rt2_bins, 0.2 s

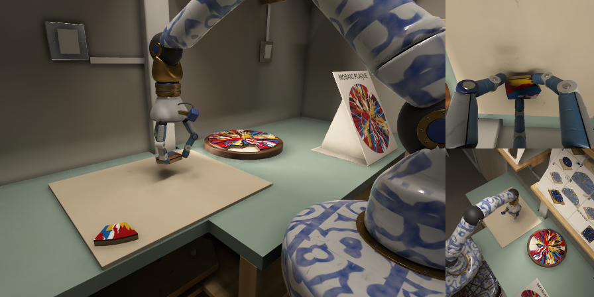R 574 81 64, 1 0 -100, 45 89 0, 51, tips 0 -34 146, 29 16 147, -30 17 146. Base. Camera 29 421 294, 68 -66 -32, -69 -72 1

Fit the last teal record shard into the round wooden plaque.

0 125 100 128 127 127 68 189 128 128 128 128 128 128 128 128 128 128 128 128
